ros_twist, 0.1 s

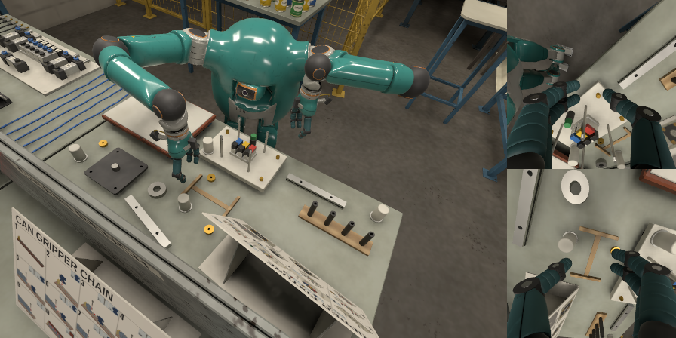R 542 -162 137, -1 6 -100, -99 15 2, 58, tips 0 -38 146, 12 37 147, -12 36 147. L 330 174 152, 0 0 -100, 95 30 0, 32, tips 0 25 145, 12 -25 147, -12 -24 146. Base. Camera 1008 22 765, -62 1 -79, -9 99 8

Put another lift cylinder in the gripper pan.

right_twist: {linear: {x: 0.160, y: -0.022, z: -0.092}, angular: {x: -0.25, y: 0.03, z: -0.16}}
right_gripper: {position: 0.057}
right_thumb: {thumb_x: 0.000, thumb_y: 0.000, thumb_z: 0.000}
right_index: {index_x: 0.000, index_y: 0.000, index_z: 0.000}
right_middle: {middle_x: 0.000, middle_y: 0.000, middle_z: 0.000}
left_twist: {linear: {x: 0.000, y: 0.000, z: 0.000}, angular: {x: 0.00, y: 0.00, z: 0.00}}
left_gripper: {position: 0.033}
left_thumb: {thumb_x: 0.000, thumb_y: 0.000, thumb_z: 0.000}
left_index: {index_x: 0.000, index_y: 0.000, index_z: 0.000}
left_middle: {middle_x: 0.000, middle_y: 0.000, middle_z: 0.000}
cmd_vel: {linear: {x: 0.000, y: 0.000}, angular: {z: 0.00}}
